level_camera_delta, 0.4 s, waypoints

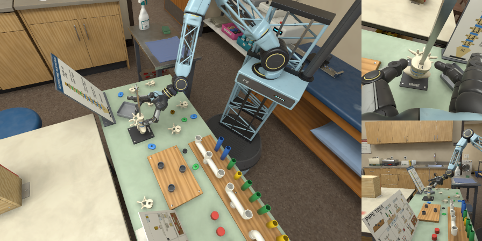R -153 779 641, -72 58 -38, -55 -13 83, 65, tips 0 -47 171, 30 119 162, 0 42 172, -30 123 159. Base. Camera 934, 6 78 62, 100 -8 0

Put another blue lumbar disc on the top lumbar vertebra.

R553479526517489492489t500507491i500506495m500494491r500501498
